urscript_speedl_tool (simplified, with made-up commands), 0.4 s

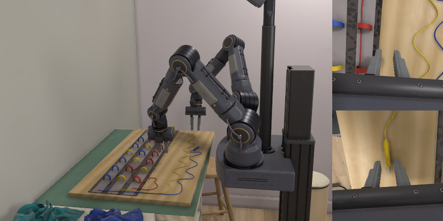R 144 616 2000, -6 97 -25, -98 0 22, 25. L -31 600 1627, 8 93 37, 98 1 -22, 22. Base. Camera 1478, -1 25 97, 100 3 0

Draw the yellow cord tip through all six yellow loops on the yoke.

right: speedl(in_tool([-0.018, -0.001, 0.051, 0.00, 0.02, 0.00]), a=5)
right: rq_move(198)
left: speedl(in_tool([0.000, 0.000, 0.000, 0.00, 0.00, 0.00]), a=5)
left: rq_move(205)
set_base([0.000, 0.000, 0.000])
